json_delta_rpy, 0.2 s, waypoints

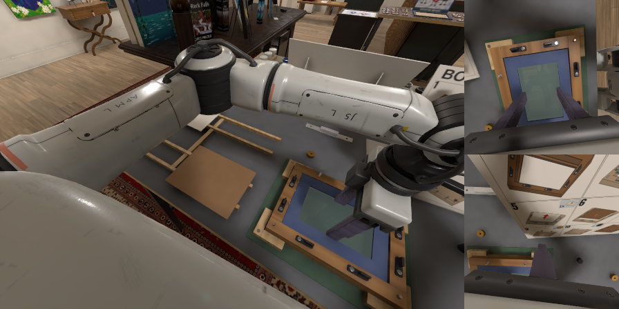R 520 -250 94, 0 0 -100, -21 -98 0, 0. L 368 -119 41, 1 1 -100, -100 10 -1, 79. Base. Camera 139 34 421, 58 28 -77, 44 -90 0

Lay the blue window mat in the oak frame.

{"right": {"position": {"x": 0.0, "y": -0.2, "z": -0.2}, "rotation": {"roll": -0.1, "pitch": -0.1, "yaw": 0.0}}, "left": {"position": {"x": 0.8, "y": 0.4, "z": -4.1}, "rotation": {"roll": 0.0, "pitch": 0.1, "yaw": 0.0}, "grip": 0.65}}
